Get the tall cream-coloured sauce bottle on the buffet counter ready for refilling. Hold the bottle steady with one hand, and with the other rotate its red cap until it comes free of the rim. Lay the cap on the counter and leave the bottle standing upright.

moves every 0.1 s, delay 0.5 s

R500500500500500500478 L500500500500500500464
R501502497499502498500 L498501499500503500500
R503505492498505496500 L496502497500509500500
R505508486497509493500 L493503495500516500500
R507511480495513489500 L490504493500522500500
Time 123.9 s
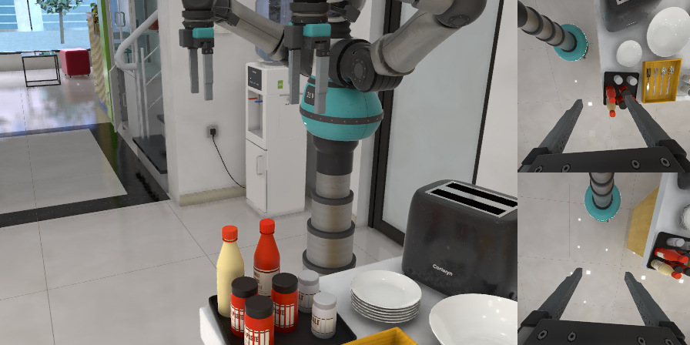C520 R469558534501600500542500409080e471511600 L523553479500600500542500409080e589507485

R508514475494516487500 L487505491500527500500
R509515473493517485500 L485505490500530500500
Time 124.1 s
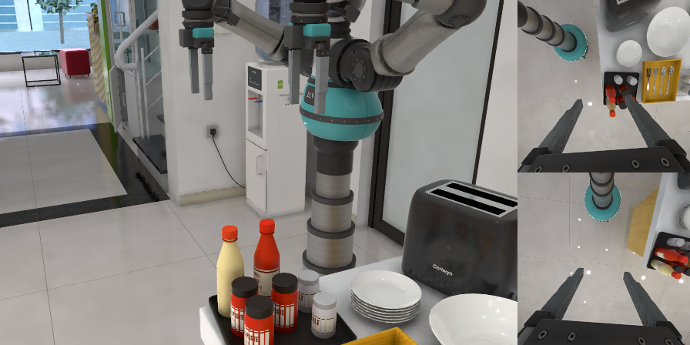C520 R470558534501600500542499409071e471511600 L523553479500600500542500409076e589507485

R510515471492518485500 L485505490500532500500
R510515470492519484500 L485506490500533500500
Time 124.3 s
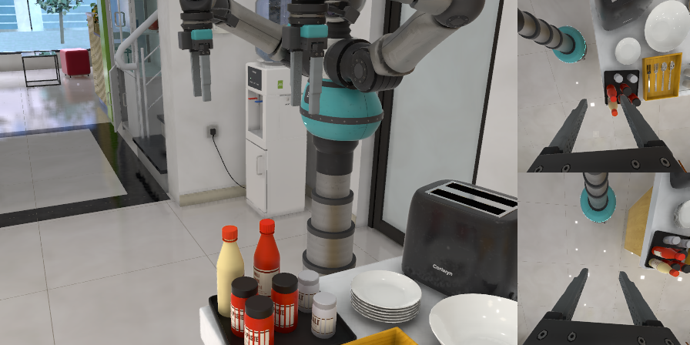C520 R470560531505600498537496407058e470512599 L522553478500600500534500406058e588507485

R509515470493519484500 L485506489500533500500
R508515470493519484500 L485506489500532501500
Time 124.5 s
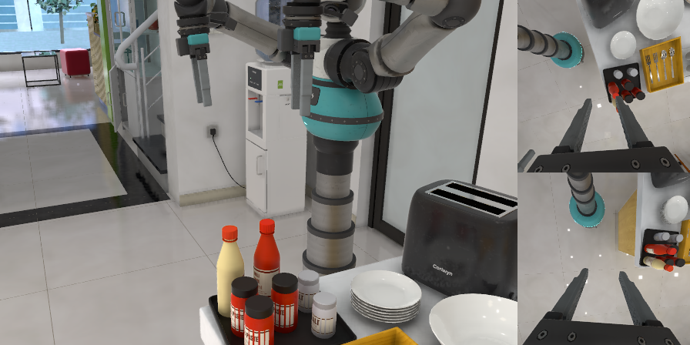C520 R472562527513599493526489404058e470515597 L519554476500600500516500401044e586507484

R508515470492519485500 L485506490500533501500
R508514470492519485500 L485506490500533500500
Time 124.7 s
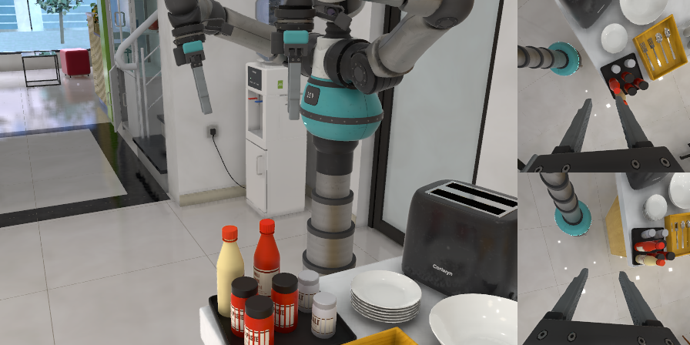C520 R474566520523596485512482402058e469519595 L516555474500600500492500400044e583507483

R508514470492519484500 L485506490500532500500
R507514469492519484500e497519501 L485506489500533500500
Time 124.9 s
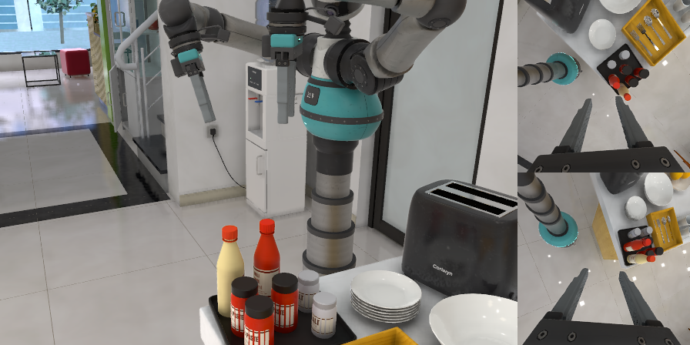C520 R476569514532592476495476403058e468524594 L513557472500600500468500405044e579507482

R506513470492519485500e498518501 L486505489499533501500
R507513470492519485500 L486505490499533501500
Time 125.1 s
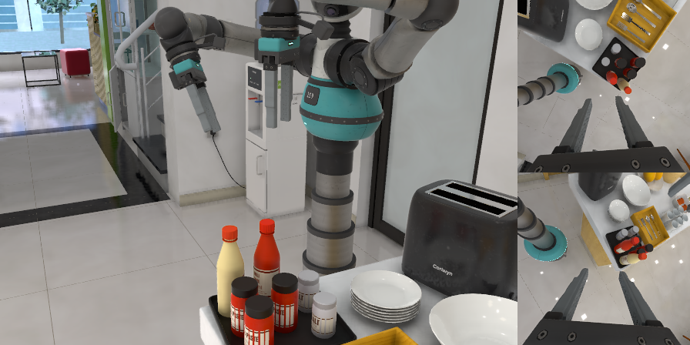C520 R478572507538586466478473406058e467529593 L509558469500600500445500416044e576508482

R507513470493519484500 L486506490500533500500
R505513470492519484500 L484506489500533500500
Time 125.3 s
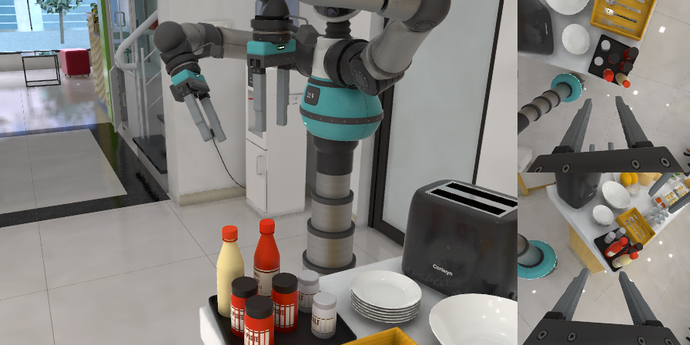C520 R480575500542579456461472412058e466534593 L506559467500600500427501432044e572508481

R505514470492519485500 L485506489500533500500
R505513471492519485500 L485506490500532500500
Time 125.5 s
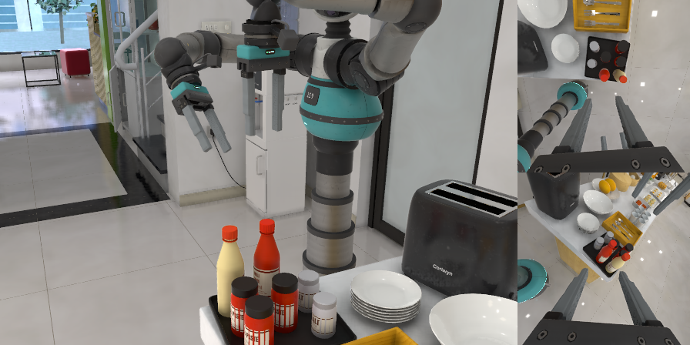C520 R481579493544571445445472421058e465538593 L503561465500600500412501453044e568509481

R505512473493517485500 L486505491500530500500
R503511476494515487500 L488505492500527501500
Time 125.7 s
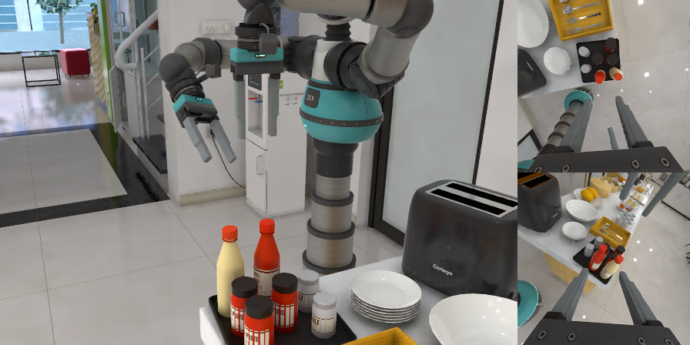C520 R483582487543562435431476431058e465543593 L499562463500600500403500476044e565510481

R502508480495513490500 L491504493500522501500
R502506486496510493500 L493502495500516500500
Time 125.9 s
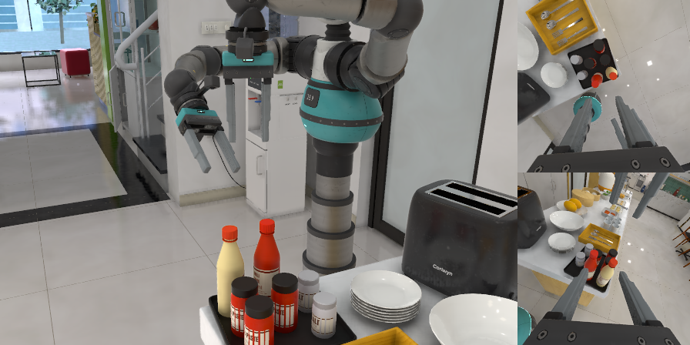C520 R484585480540553426420482443058e465548592 L496563460500600500400500501044e561511481

R501503493497505496500 L495501497500509500500
R499501498 L498501499500504500500
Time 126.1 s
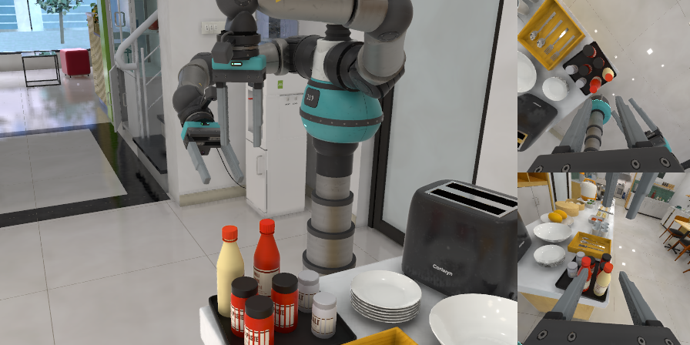C520 R485588474535545418411489456058e466552590 L493564458501600500403500524044e556512481

R499500499500501500500
hold
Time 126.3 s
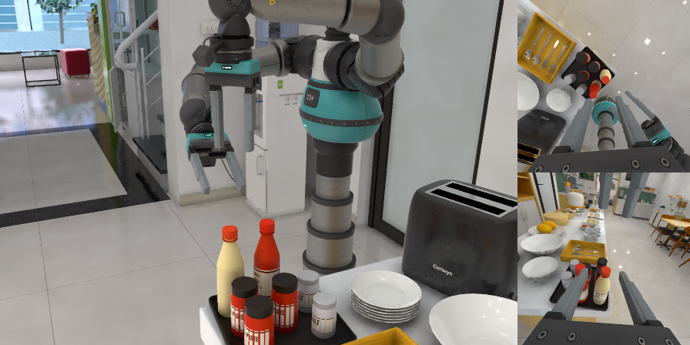C520 R485590469529538412406496467058e468556588 L490565456500600500410500543044e553513481

hold
hold
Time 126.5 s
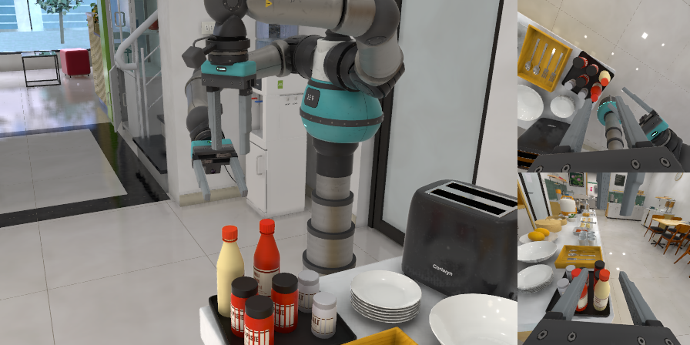C520 R486591466526535410404499473058e469557586 L489566455500600500414500552044e551514481

R500502500 L500502500
R500508500e500509500 L500507500e501507500
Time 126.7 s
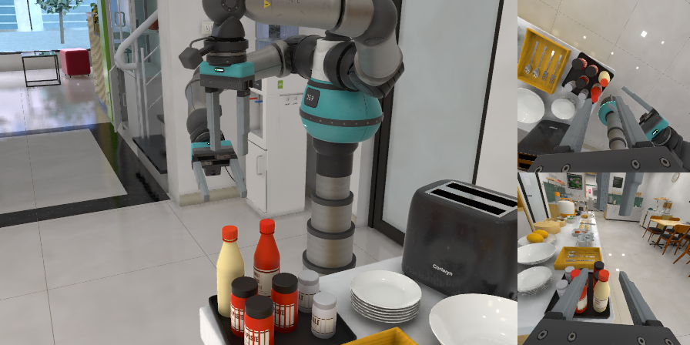C520 R485591466525534409404500473058e470558586 L489566455500600500416500554044e550514481

R500515500e500516500 L500515500e501515500
R500522500e500521500 L500522500e501520500
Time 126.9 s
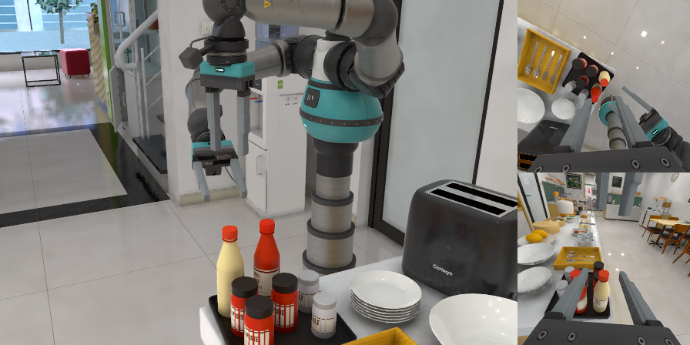C520 R485591466525534409403500474058e470558586 L489566455500600500416500554044e550514481

R500525500e501525500 L500526500e501522499
R500524500e501524500 L500523500e501521499
R500518500e500519500 L500518500e500519500
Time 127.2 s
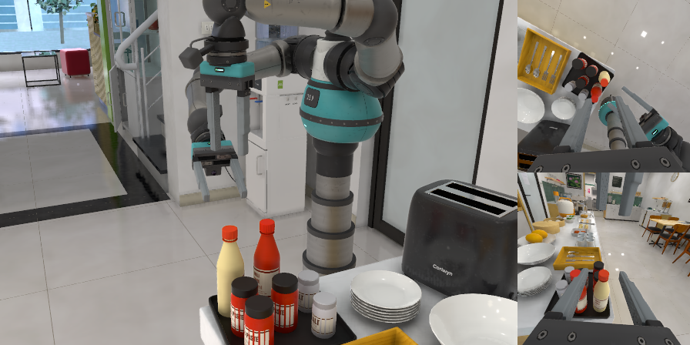C520 R485592466525534409403500474058e470558586 L489566455500600500415500553044e550515481

R500516500e499517500 L500517500e500519500
R500518500e500518500 L500518500e500519500
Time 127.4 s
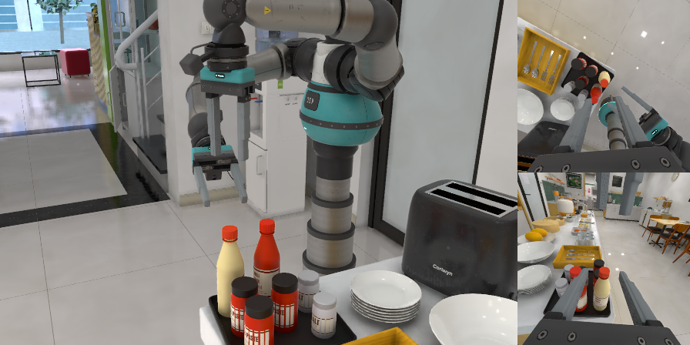C520 R486595466525534409404500474058e470561586 L489570455500600500415500553044e550518481

R500519500e500519500 L500519499e500519500
R500518500e500518500 L500518500e500518500
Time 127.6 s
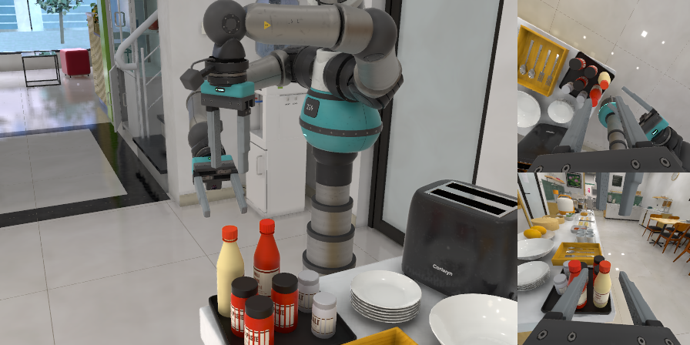C520 R485601466525534409404500474058e470567586 L489575455500600500415500553044e551523481

R500518500e500518500 L500518500e501518500
R500517500e500517500 L500517500e501517500
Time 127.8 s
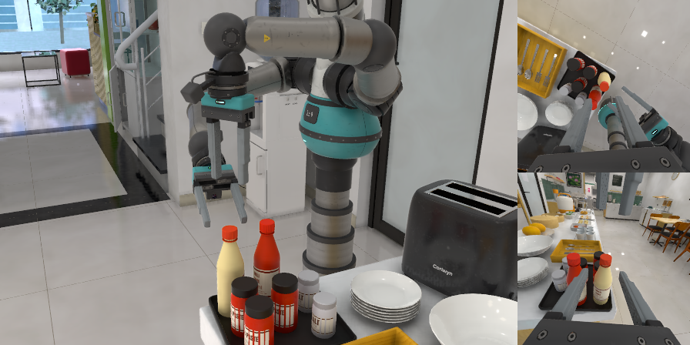C520 R485605466525534409404500474058e470571586 L489580455500600500415500553044e551527481

R500516500e500516500 L500517500e500517501
R501514500e499514500 L500514500e500517502
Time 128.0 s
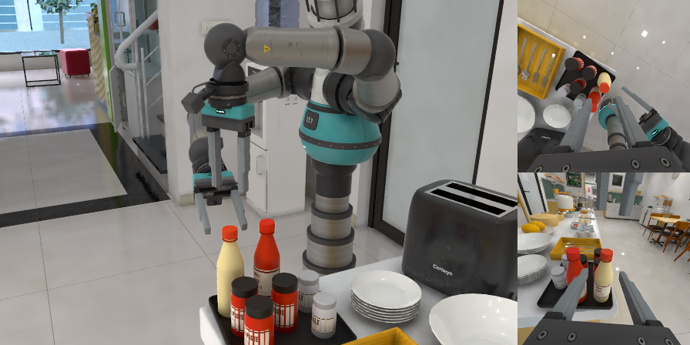C520 R485609466525534409404500474058e470575586 L489584455500600500415500553044e551531481

R500510500e499510500 L500509500e499514502
Re499503501
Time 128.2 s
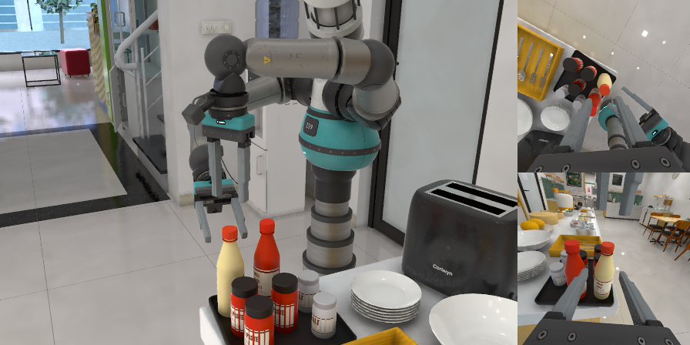C520 R486613466525534409404500474058e470580586 L489588455500600500415500553044e551535481

hold
hold
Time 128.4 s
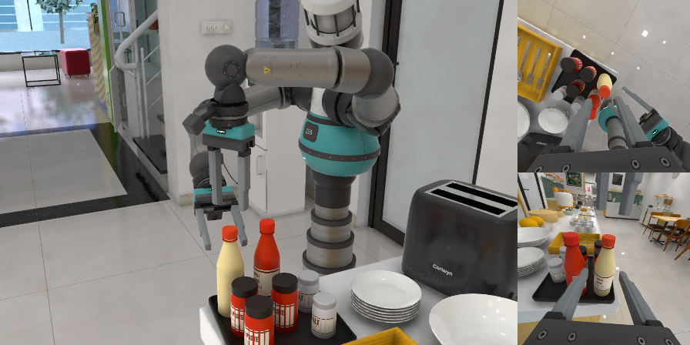C520 R485617466525534409404500474058e470583586 L489592455500600500415500553044e551539480

hold
hold
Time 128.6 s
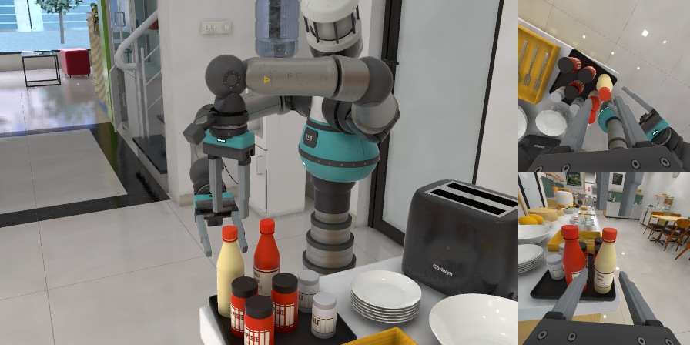C520 R486621466525534409404500474058e470587586 L489595455500600500415500553044e551543481

R500503496 L499504500
R500506490 L499507500
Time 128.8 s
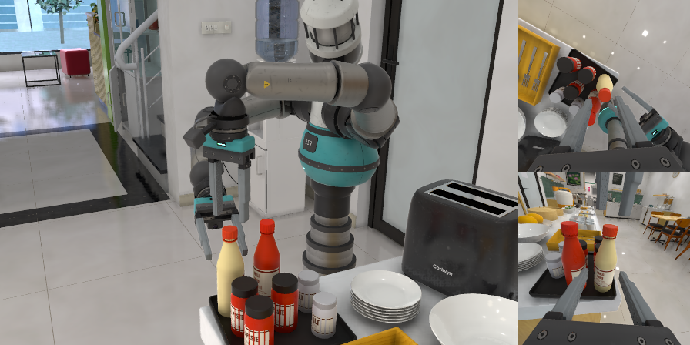C520 R485621466525534409404500474058e470588586 L489596455500600500415500553044e550545481

R502508484 L499510500
R504509481 L499512500
